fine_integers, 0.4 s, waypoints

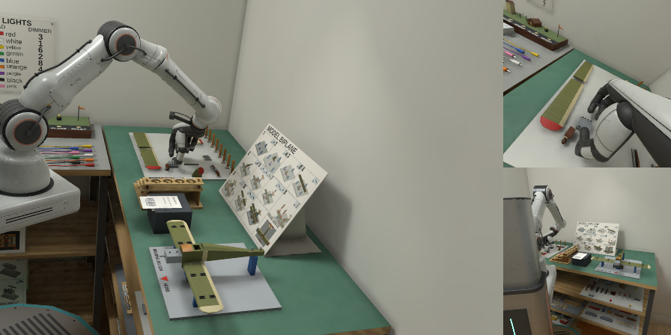R 665 31 30, -18 10 -98, 50 86 0, 23, tips 24 36 154, 24 98 156, 9 62 106, -14 57 94, -30 56 85. Base. Camera -599 -1291 793, 74 56 -38, 64 -75 16
66546,3140,3042,-7695,-28396,-792,2272,2353,3572,15440,2386,9767,15639,901,6182,10590,-1400,5725,9371,-3043,5551,8509,0,0,0

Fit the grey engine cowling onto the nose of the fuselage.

66668,2959,510,-7706,-28467,-668,2325,2357,3566,15434,2384,9780,15645,901,6185,10600,-1407,5727,9367,-3038,5552,8485,-1,3,5
